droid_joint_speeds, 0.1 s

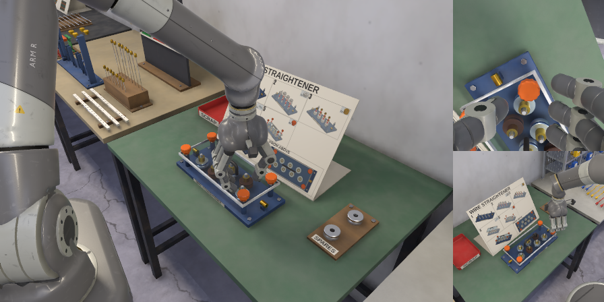R joints -67 36 -58 117 25 58 171, 503 156 147, 0 0 -100, -94 35 0, 41, tips 0 -33 176, 30 31 178, 0 31 178, -30 31 178. Torso joints 767. Base. Camera 161 -420 725, 37 71 -60, 88 -48 -4

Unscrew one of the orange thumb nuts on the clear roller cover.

[0.02, 0.04, 0.03, 0.00, 0.06, -0.03, -0.02, 0.73, 0.000, 0.000, 0.000, 0.000, 0.000, 0.000, 0.000, 0.000, 0.000, 0.000, 0.000, 0.000, -0.001, 0.000, 0.000, 0.00]
